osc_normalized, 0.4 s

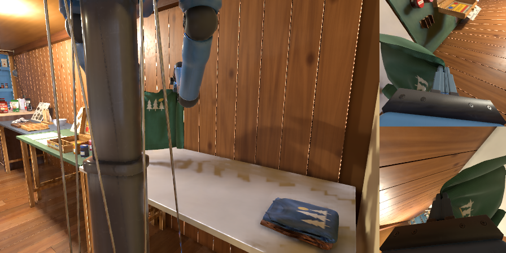R 753 35 476, 75 34 -56, -52 -20 -83, 3. L 636 280 476, 75 35 -56, 52 21 83, 3. Base. Camera -668 -309 482, 97 16 -17, 17 -99 0

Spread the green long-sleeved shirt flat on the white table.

[0.241, 0.315, -0.004, 0.016, -0.047, 0.145, 0.97, 0.040, 0.234, 0.000, 0.016, -0.045, 0.143, 0.97, 0.000, 0.000, 0.000]
